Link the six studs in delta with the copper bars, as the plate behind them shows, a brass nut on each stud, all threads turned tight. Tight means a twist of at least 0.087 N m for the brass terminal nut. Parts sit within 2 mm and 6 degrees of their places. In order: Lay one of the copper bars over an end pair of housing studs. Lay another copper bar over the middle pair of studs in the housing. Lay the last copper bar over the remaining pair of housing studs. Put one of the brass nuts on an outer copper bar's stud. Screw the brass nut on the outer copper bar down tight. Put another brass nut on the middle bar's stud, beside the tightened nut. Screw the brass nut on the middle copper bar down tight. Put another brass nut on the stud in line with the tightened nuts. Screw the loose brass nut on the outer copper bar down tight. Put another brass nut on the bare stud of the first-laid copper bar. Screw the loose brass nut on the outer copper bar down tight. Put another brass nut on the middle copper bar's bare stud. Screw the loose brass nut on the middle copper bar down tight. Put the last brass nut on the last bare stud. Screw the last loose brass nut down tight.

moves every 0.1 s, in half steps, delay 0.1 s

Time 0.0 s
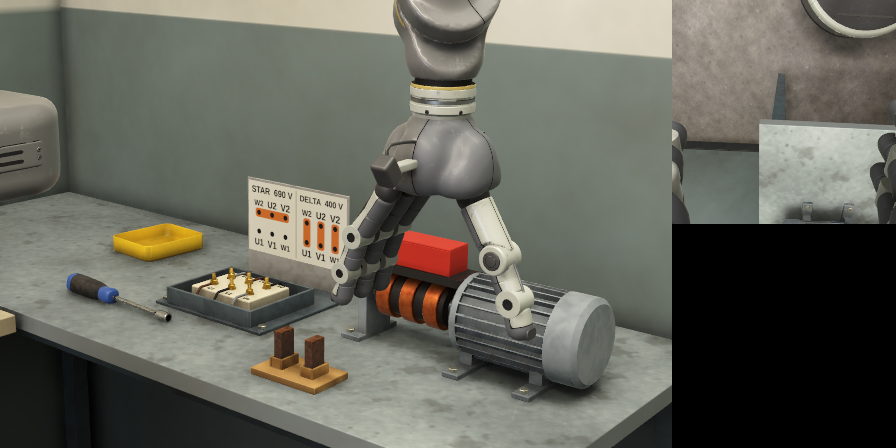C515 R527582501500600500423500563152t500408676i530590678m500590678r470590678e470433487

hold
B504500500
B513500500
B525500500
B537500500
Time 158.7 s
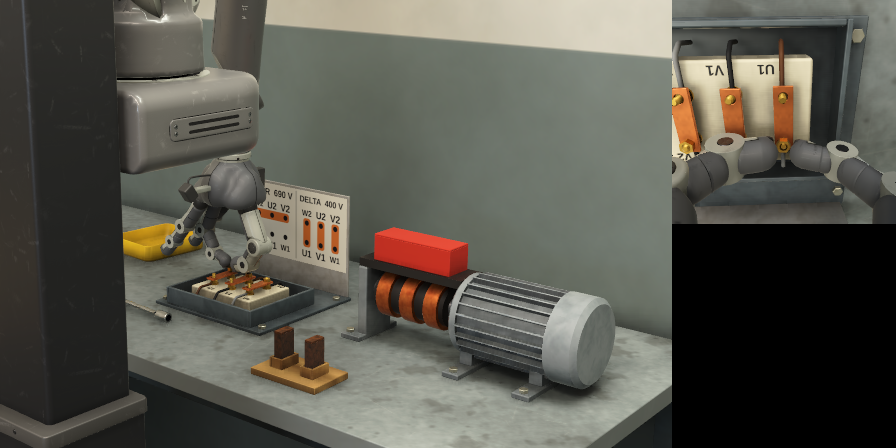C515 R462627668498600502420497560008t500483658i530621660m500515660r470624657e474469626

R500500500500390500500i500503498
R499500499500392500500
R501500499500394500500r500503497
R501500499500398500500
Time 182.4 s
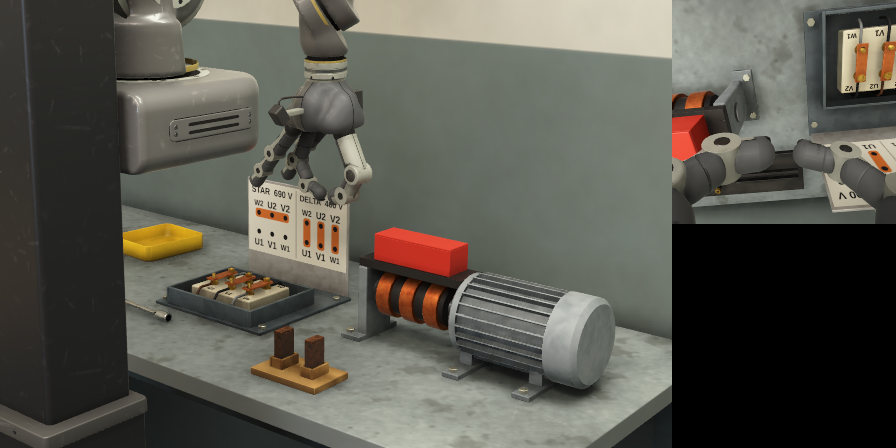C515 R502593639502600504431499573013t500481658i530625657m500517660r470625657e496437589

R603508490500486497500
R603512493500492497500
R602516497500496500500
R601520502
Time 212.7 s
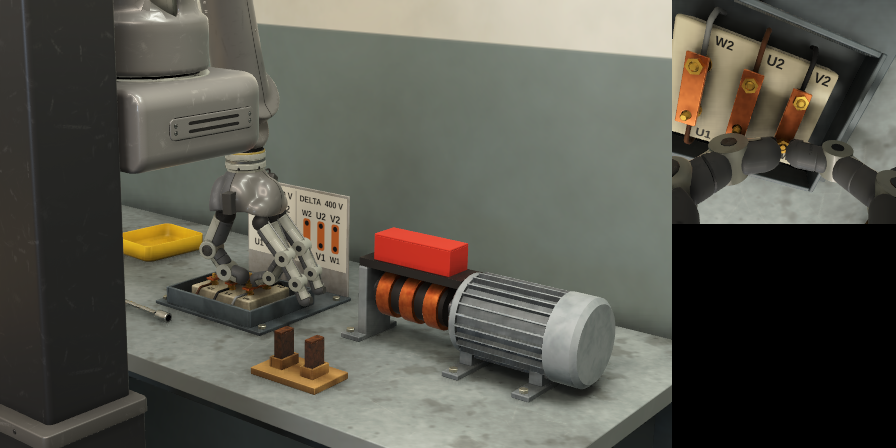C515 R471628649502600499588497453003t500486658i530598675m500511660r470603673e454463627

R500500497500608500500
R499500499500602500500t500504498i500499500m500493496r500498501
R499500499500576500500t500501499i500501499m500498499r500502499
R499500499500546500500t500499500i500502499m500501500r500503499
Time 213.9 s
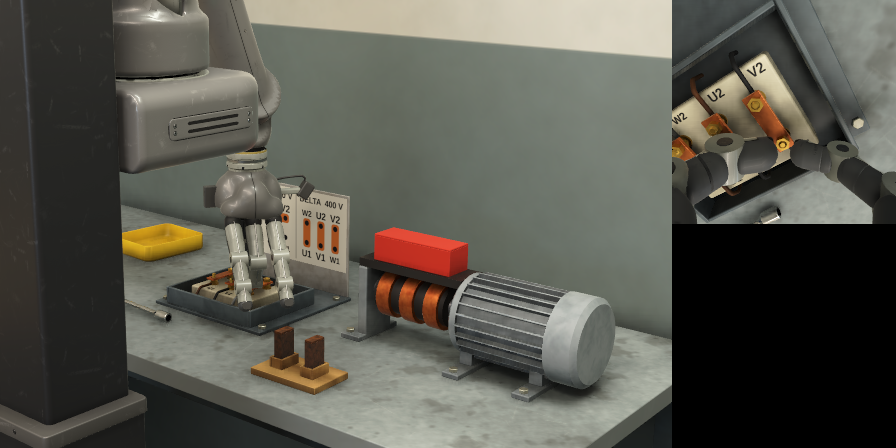C515 R470628649501600497538497408009t500483658i530618663m500515660r470619662e444466628

R501500501500390500500
R499500501500392500500r500502498
R500500500500392500500
R501500499500392500500i500501499
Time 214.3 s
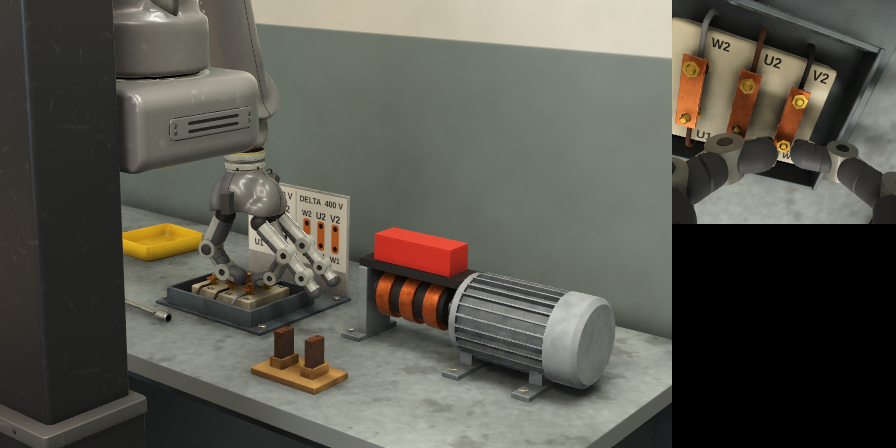C515 R470628649503600499595497469009t500483658i530624658m500515660r470624657e453464627

R500500500500390500500
R500498500500392500500
R500498500500392500500
R500500500500392500500
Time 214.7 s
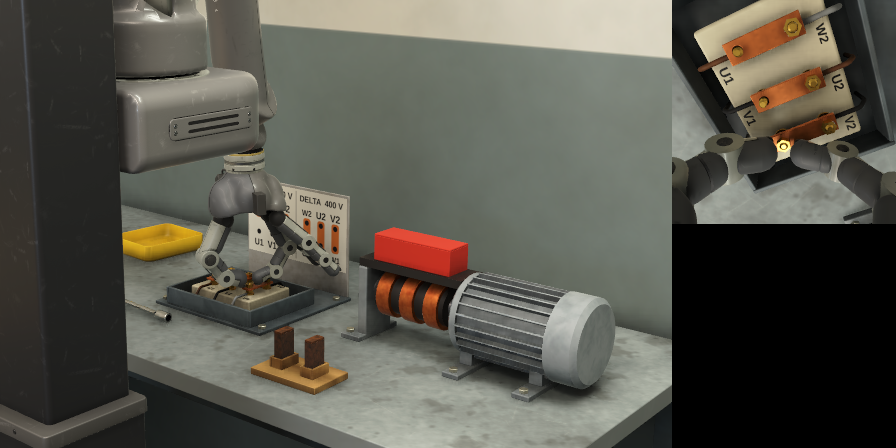C515 R470628649503600501586497551009t500483658i530624657m500515660r470624657e460462626

R500500500500392500500
R500500500500392500500
R500500500500392500500
R501500499499392501500
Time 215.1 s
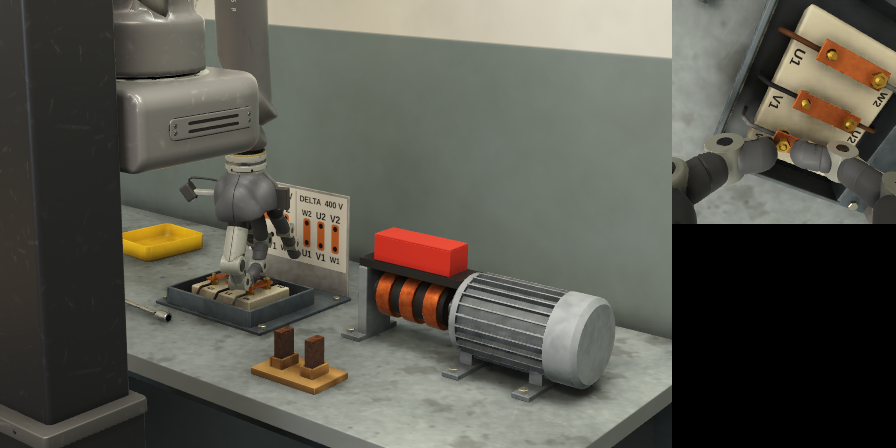C515 R470628649501600503517496598009t500483658i530625657m500515660r470624657e467462625

R501500499499392501500
R500500500500392500500
R500500500500392500500
R500500500500392500500e552508487
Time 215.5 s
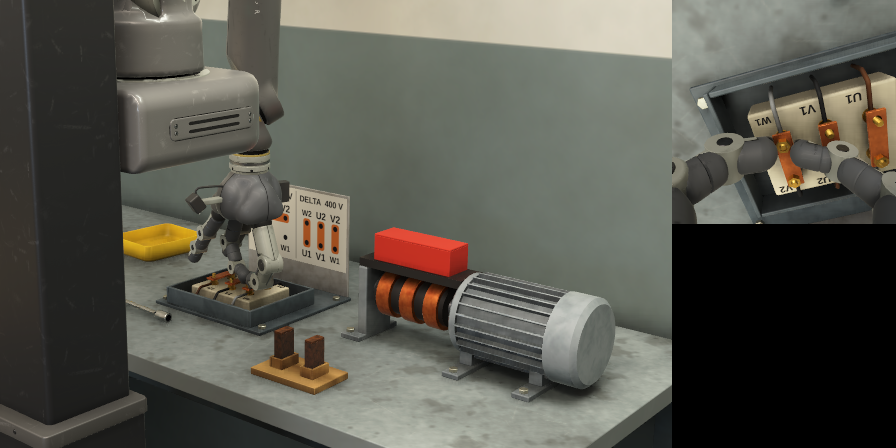C515 R470628649498600502437497578009t500483658i530625657m500515660r470624657e475463623

R503500500500396500500t500504500m500495500
R503500500500422500500t500505500
R500500500500462500500t500505500m500495500
R499500499500528500500t500504500m500499499
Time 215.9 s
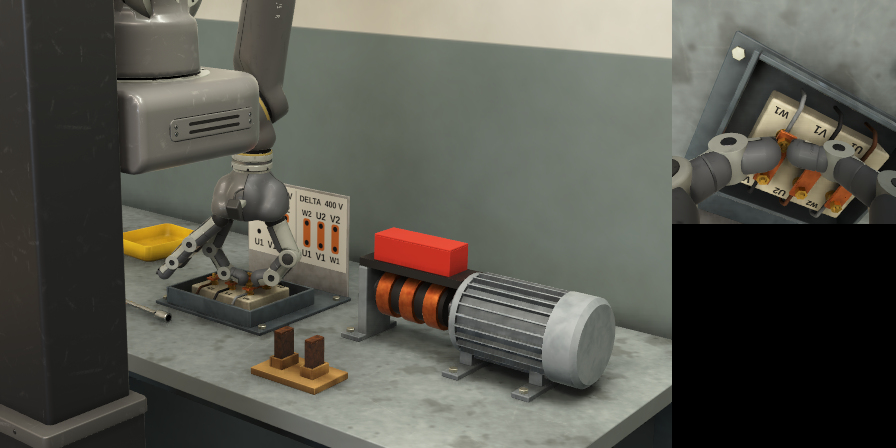C515 R470628649497600501402497521003t500486658i530625657m500512661r470624657e486465620

R499500499500586500500t500501499i500499501m500496498
R499500501500608500500t500502498i500495505m500493496r500495504
R499500501500610500500t500504496i500493506m500490494r500493506
R500500500500608500500i500493506r500492506
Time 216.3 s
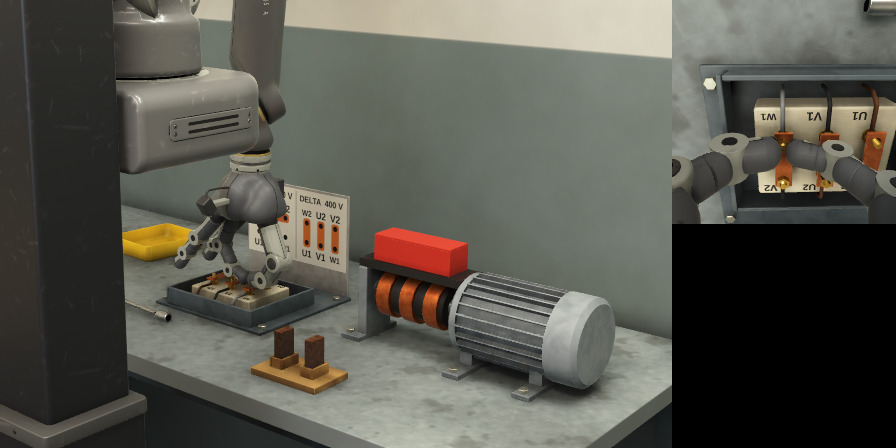C515 R470628649498600502434497575002t500486658i530622659m500511661r470622659e479463622

R500500500500608500500t500506496i500492506m500490494r500492506
R501498499500608500500i500492506m500490495r500492506
R501498499500608500500i500492506r500492505
R501498499500610500500i500492505r500492505
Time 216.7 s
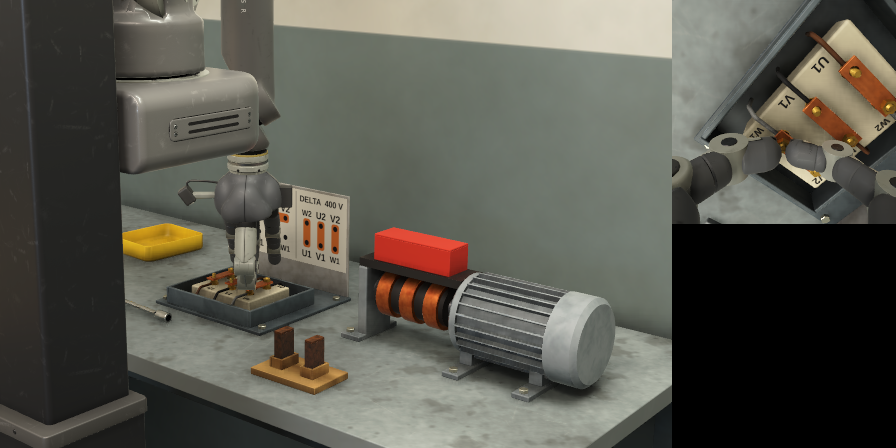C515 R470628649500600503512497599002t500486658i530613667m500511661r470612667e470462624

R501500499500610500500i500493505r500492505
R501500499500608500500i500495503r500492505
R501500499500608500500i500496502r500492504
R500500497500608500500i500499500r500492504
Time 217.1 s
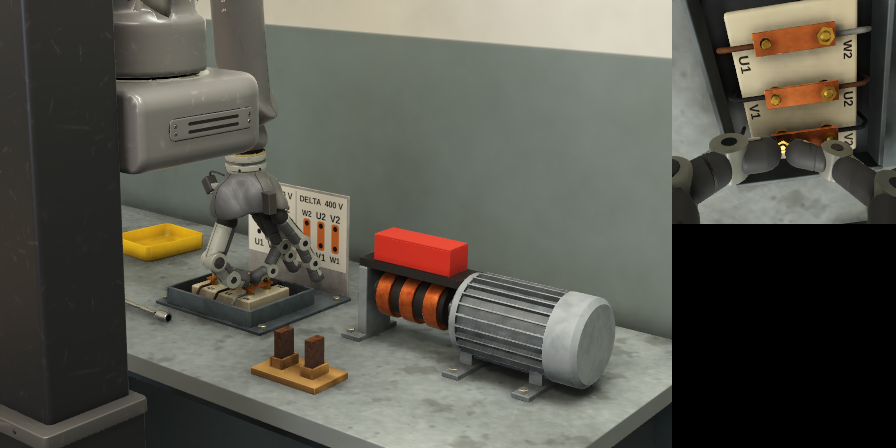C515 R470628649502600502583497556002t500486658i530605672m500511661r470602673e463462625

R500500497500608500500i500498501r500494503
R500500497500608500500i500496502r500496502
R500498497500608500500e466504505
R500498497500608500500
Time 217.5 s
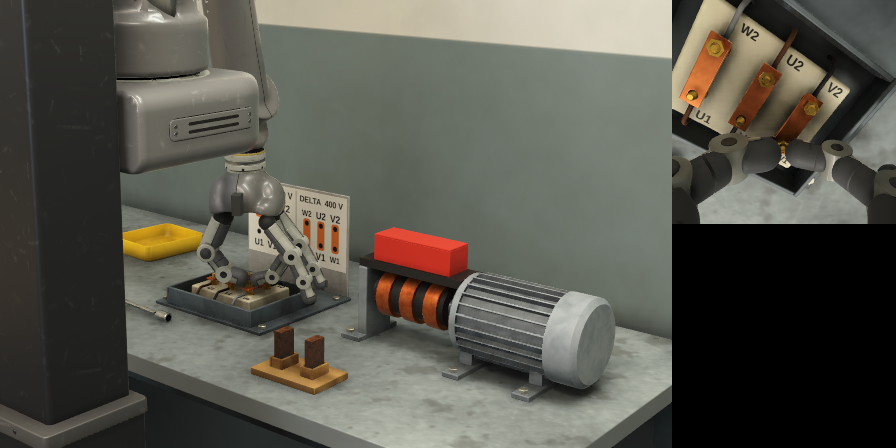C515 R471628649503600500596497474002t500486658i530601674m500511661r470595676e456463626

R500500497500608500500i500497501
R499500499500608500500e459510504
R499500499500602500500t500505497m500493496
R499500499500576500500t500502499i500501500m500498499
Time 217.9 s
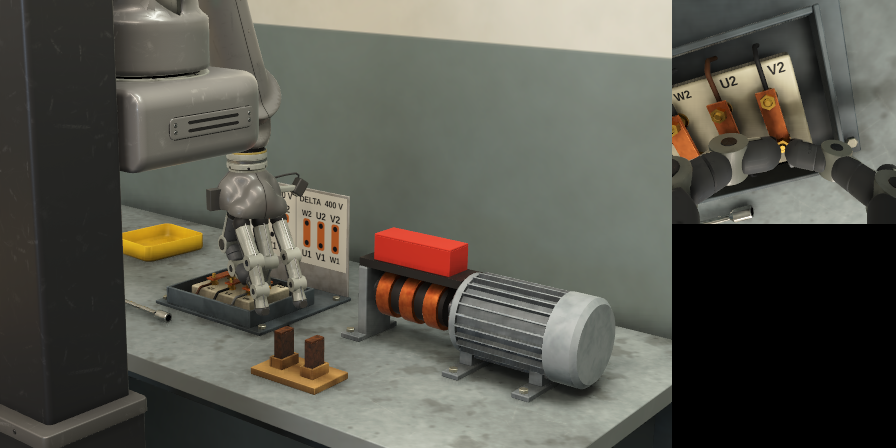C515 R471628649501600498544497410002t500485658i530597675m500511661r470595676e448465628

R499500499500546500500t500499500i500502499m500501500
R499500499500520500500t500498500m500502500
Rt500496500m500504500
R501498501500500500500t500497500i500505497m500504500r500505497
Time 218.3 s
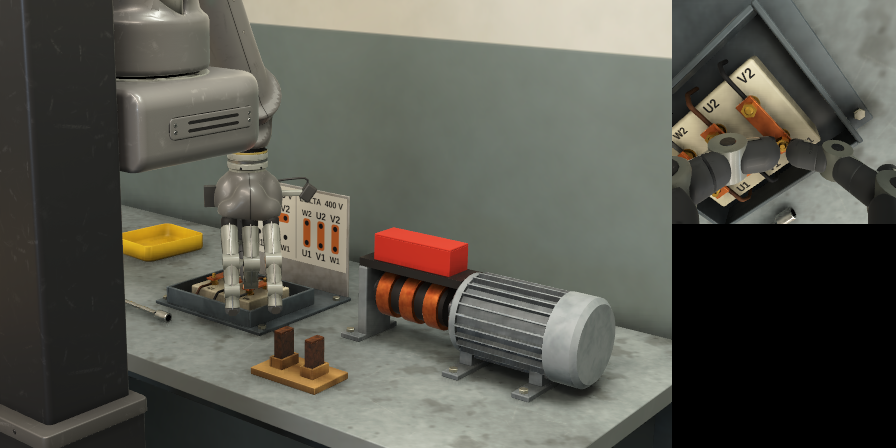C515 R470628649500600497514497401005t500484658i530599674m500512661r470595676e443466628

Rt500499500i500514492r500516491
R500500500i500516490m500501499r500520488
R499500499500492500500i500516489m500500499r500517489
R501500499500456500500i500512491r500512492
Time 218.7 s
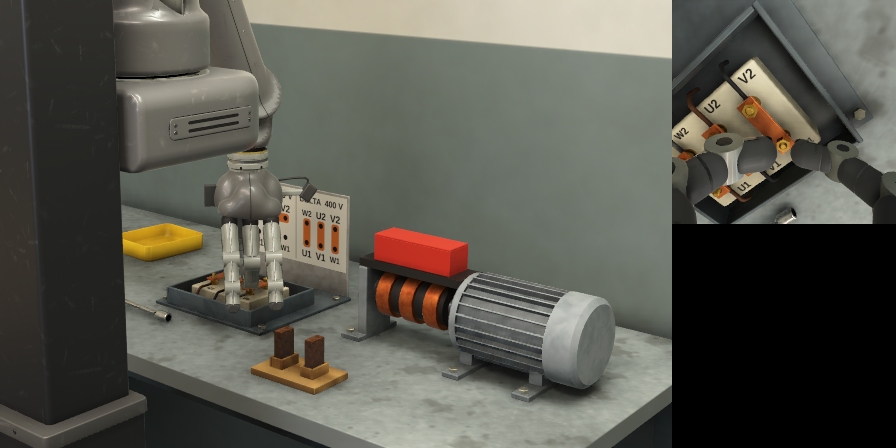C515 R470628649500600497517497401009t500482658i530615665m500515660r470614665e443466628

R501500499500416500500i500509493r500508494
R503500500500398500500r500507495
R501500501500396500500i500502498
R499500501500398500500
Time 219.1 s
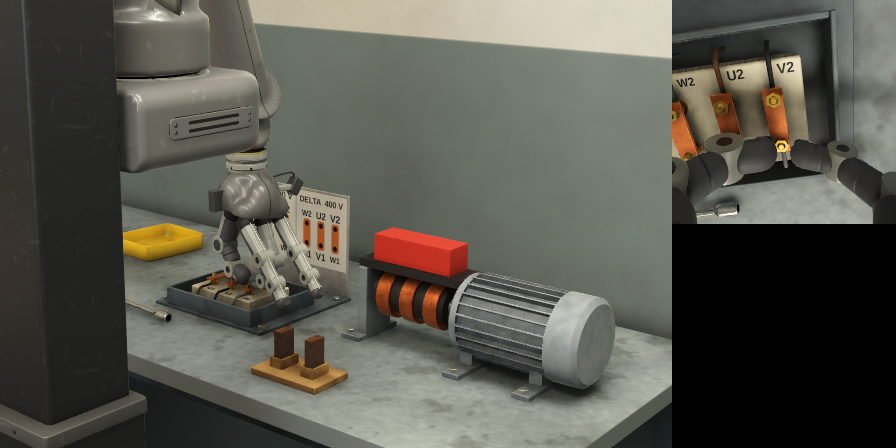C515 R471628649502600498571497430009t500483658i530624658m500515660r470623658e449464627

R499500499500398500500i500501499r500500499
R500498500500398500500i500503497
R500498500500400500500r500502498
R500500500500400500500
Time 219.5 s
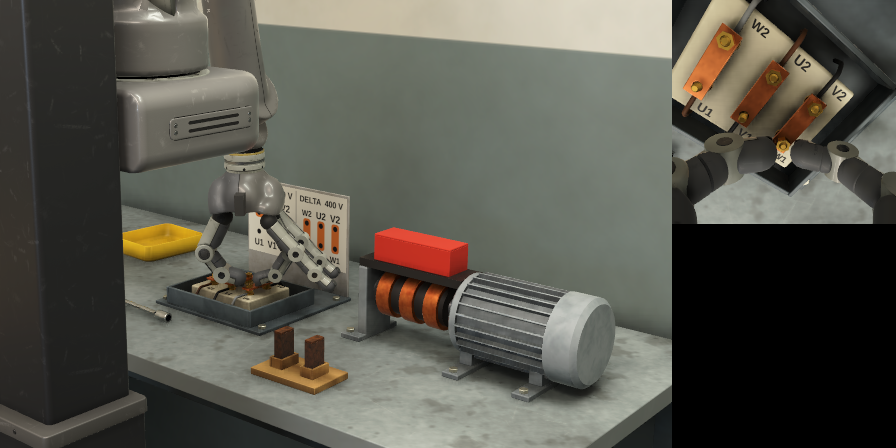C515 R470628649503600500600497503009t500483658i530623659m500515660r470620661e456463626

R500500500500398500500
R500500500500398500500
R500500500500398500500
R500500500500400500500
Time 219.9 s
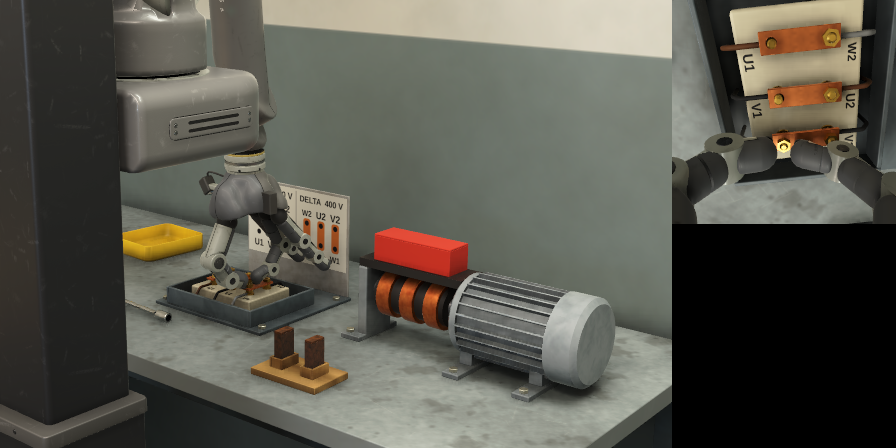C515 R470628649502600503567497574009t500483658i530622659m500515660r470623659e463462625

R500500500500400500500
R501500499500398500500
R501500499500402500500t500505500i500502498m500496500r500502498
R500500500500428500500m500495500
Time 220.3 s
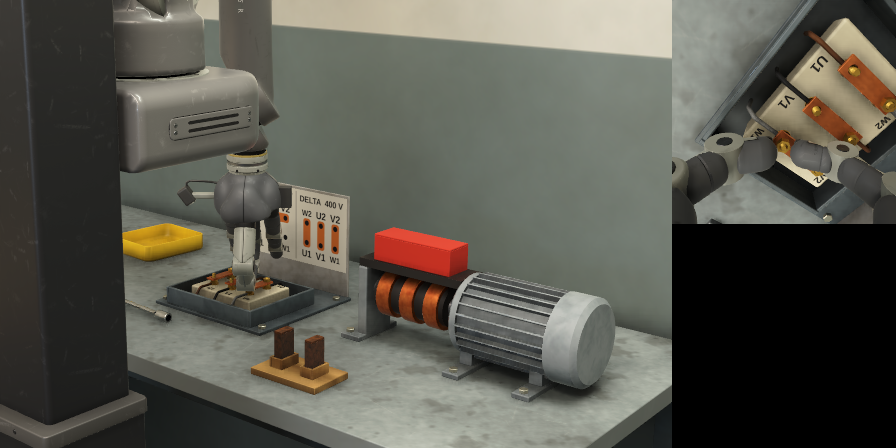C515 R470628649500600503494497600009t500483658i530622659m500515660r470623659e469462624

R500500500499458499500t500505500m500495500
R500500500499496499500t500505500m500498500
R500500500500530500500t500505496i500502498m500491494r500501499
R500500500501562501500t500510492i500498501m500482488r500498502
